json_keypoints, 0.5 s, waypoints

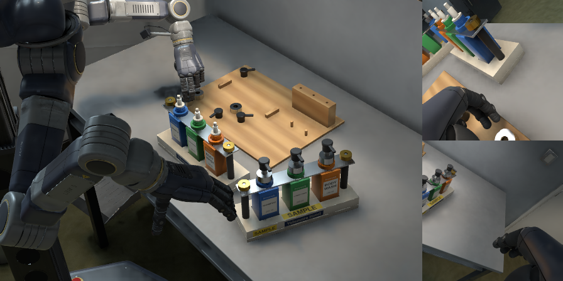R 271 -521 384, 0 0 -100, 98 20 0, 96, tips 15 -12 123, 21 106 124, 4 106 125, -13 107 122, -28 104 102. L 371 321 50, -1 -1 -100, -5 100 -1, 43, tips 15 -18 124, 24 -76 126, 6 -75 125, -10 -40 66, -21 -39 60. Base. Camera 212 -1287 1160, 10 77 -63, 98 -19 -7
{"right": {"points": [271.1, -521.2, 504.2, 214.0, -532.2, 384.3, 327.7, -509.3, 384.1], "thumb": [14.9, -12.1, 123.1], "index": [21.1, 105.7, 124.2], "middle": [4.0, 106.3, 125.3], "ring": [-12.5, 106.7, 121.6], "little": [-28.1, 104.4, 102.2]}, "left": {"points": [371.7, 321.3, 170.3, 369.3, 351.9, 50.2, 372.5, 289.1, 50.5], "thumb": [14.8, -17.8, 124.2], "index": [23.9, -76.0, 125.8], "middle": [6.4, -75.4, 125.5], "ring": [-10.1, -40.0, 66.1], "little": [-21.2, -38.7, 59.9]}, "base": [0.0, 0.0, 0.000]}

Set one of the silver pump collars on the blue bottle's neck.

{"right": {"points": [270.2, -520.7, 504.3, 213.5, -531.7, 384.2, 327.4, -509.9, 384.4]}, "left": {"points": [370.2, 320.7, 145.4, 368.9, 348.8, 25.3, 371.8, 292.0, 25.4], "thumb": [14.8, -21.8, 124.2], "index": [23.9, -71.0, 125.8], "middle": [6.4, -70.4, 125.5], "ring": [-10.1, -40.7, 65.3], "little": [-20.9, -38.7, 59.9]}, "base": [-0.5, 0.0, 0.000]}
